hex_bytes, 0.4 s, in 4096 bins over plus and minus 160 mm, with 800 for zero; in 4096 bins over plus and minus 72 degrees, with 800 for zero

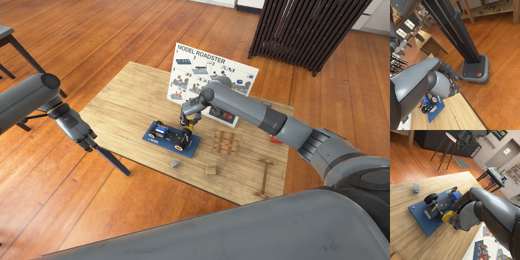R -17 614 428, -1 100 -1, -100 -1 0, 7, tips 17 35 123, 25 59 125, 6 59 125, -14 43 56. L -401 562 292, 0 100 0, -79 0 61, 11, tips 17 -41 123, 25 -68 125, 6 -68 125, -14 -43 56. Base. Head -13 58. Camera 735, 0 85 53, 100 0 0

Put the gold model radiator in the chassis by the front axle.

777C857ED7F5802937FFF800800800800800800800800800800800800800800800800800800E3D800800800800800800800800800800800800800800800800800
